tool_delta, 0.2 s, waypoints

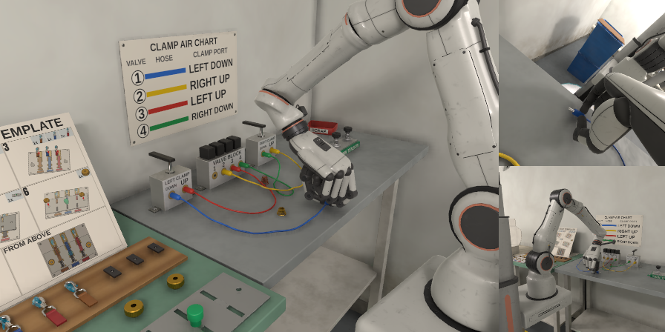R 188 471 898, 1 100 0, 84 0 -54, 0, tips 24 54 153, 26 80 155, 9 62 92, -14 58 82, -31 59 74. Base. Camera 479, 0 38 93, 100 0 0

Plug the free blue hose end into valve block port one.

R491475447494502463500t505526485i505476484m500502497r500502498l500501498 B500500500
